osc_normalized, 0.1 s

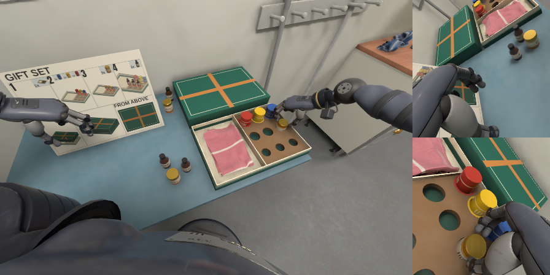R 607 -194 72, 1 2 -100, 41 91 2, 41, tips 15 16 124, 24 72 125, 7 72 126, -10 43 56, -22 42 51. L 269 439 204, 0 0 -100, -70 71 0, 65, tips 15 -7 125, 24 -87 126, 6 -87 125, -10 -40 66, -21 -39 59. Base. Head 14 55. Camera 121 17 551, 56 14 -82, 24 -97 0

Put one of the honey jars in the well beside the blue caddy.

[-0.054, 0.061, 0.071, 0.001, -0.001, 0.021, -0.27, 0.000, -0.015, 0.000, 0.000, 0.032, 0.000, 0.000, 0.030, 0.000, 0.000, -0.004, 0.010, -0.001, -0.003, 0.010, 0.000, 0.000, 0.000, 0.000, 0.000, 0.000, -0.37, 0.000, 0.000, 0.000, 0.000, 0.000, 0.000, 0.000, 0.000, 0.000, 0.000, 0.000, 0.000, 0.000, 0.000, 0.000, 0.000, 0.000, 0.000, 0.000, 0.000]
